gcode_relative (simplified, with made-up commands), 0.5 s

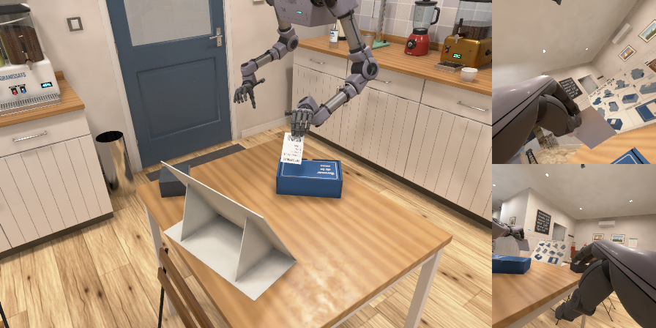R 269 -95 149, 24 74 -62, 74 28 62, 85, tips 15 -3 124, 25 97 125, 5 98 125, -15 98 122, -38 96 106. L 382 443 221, 59 57 -57, -42 -38 -82, 0, tips 15 -40 123, 21 -51 125, 5 -51 125, -11 -46 121, -28 -48 110. Base. Camera 1122 1402 810, -41 -75 -51, -87 50 -4

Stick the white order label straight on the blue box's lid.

T1 G91 G1 X0.0 Y0.0 Z0.0 A0.0 B0.0 C0.0 S85.3
T2 G91 G1 X-28.0 Y21.7 Z-26.4 A0.1 B0.5 C6.7 S0.0
